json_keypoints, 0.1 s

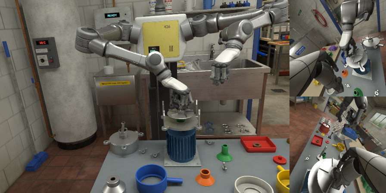R 594 85 241, 0 -1 -100, 44 90 -1, 8, tips 17 34 122, 18 69 124, 7 48 68, -11 47 61. L 574 250 341, -1 0 -100, -71 71 0, 9, tips 17 -33 122, 18 -69 124, 7 -47 80, -11 -43 72. Base. Camera 1456 41 602, -94 -12 -32, -10 99 -7
{"right": {"points": [594.4, 86.6, 361.0, 588.2, 72.3, 241.2, 600.5, 97.8, 240.9], "thumb": [17.0, 34.2, 121.6], "index": [18.2, 69.0, 123.8], "middle": [7.2, 48.5, 67.9], "ring": [-10.9, 46.9, 60.6]}, "left": {"points": [575.2, 250.4, 460.9, 564.1, 260.6, 340.9, 584.5, 240.2, 340.8], "thumb": [16.8, -32.9, 122.3], "index": [18.2, -68.8, 123.6], "middle": [6.6, -46.9, 80.3], "ring": [-10.7, -43.4, 71.8]}, "base": [0.0, 0.0, 0.000]}

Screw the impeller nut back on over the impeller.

{"right": {"points": [595.6, 85.2, 362.3, 594.0, 71.1, 242.3, 597.5, 98.1, 242.2], "thumb": [16.9, 33.5, 122.7], "index": [18.1, 65.0, 121.8], "middle": [7.2, 48.5, 67.8]}, "left": {"points": [574.6, 251.6, 461.1, 563.5, 261.7, 341.1, 583.9, 241.2, 341.0], "thumb": [16.5, -33.0, 122.3], "index": [17.8, -68.7, 124.2], "middle": [6.5, -47.4, 80.2], "ring": [-10.8, -43.4, 71.8]}, "base": [0.1, 0.0, 0.000]}
